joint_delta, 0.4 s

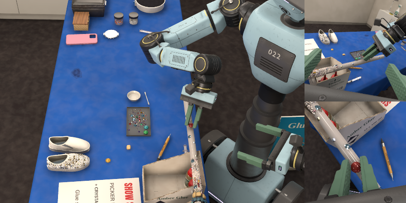R joints 60 34 -60 129 -131 99 59, 417 -88 947, 47 18 -86, 33 -94 -2, 18. L joints 39 25 -2 104 -81 88 -34, 461 147 1096, 13 -96 -24, -99 -15 5, 110. Torso joints 244. Camera 1213 410 2000, -53 -45 -72, -68 73 4

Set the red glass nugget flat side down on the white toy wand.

R490503493498487490498496
